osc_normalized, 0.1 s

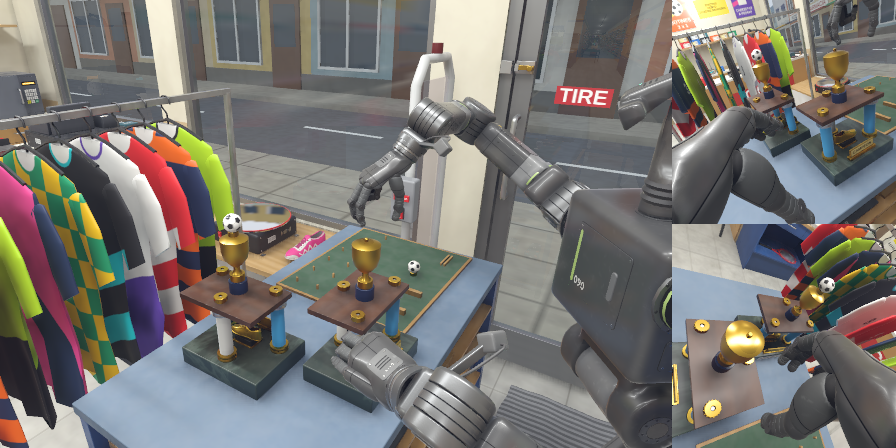R 446 -184 1235, 1 -3 -100, 97 22 0, 61, tips 15 9 125, 24 85 126, 6 84 125, -10 41 64, -22 39 58. L 475 173 1138, -10 -56 -82, -64 67 -38, 96, tips 15 12 123, 21 -106 124, 4 -106 125, -13 -107 122, -28 -104 102. Base. Camera 563 691 1606, -3 -91 -40, -100 3 0

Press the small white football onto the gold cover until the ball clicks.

[-0.054, -0.115, -0.074, 0.000, -0.007, 0.058, -0.27, 0.000, 0.000, 0.000, 0.000, 0.000, 0.000, 0.000, 0.000, 0.000, 0.000, 0.000, 0.000, 0.000, 0.000, 0.000, 0.000, 0.000, 0.000, 0.000, 0.000, 0.000, -1.00, 0.000, 0.000, 0.000, 0.000, 0.000, 0.000, 0.000, 0.000, 0.000, 0.000, 0.000, 0.000, 0.000, 0.000, 0.000, 0.000, 0.000, 0.000]
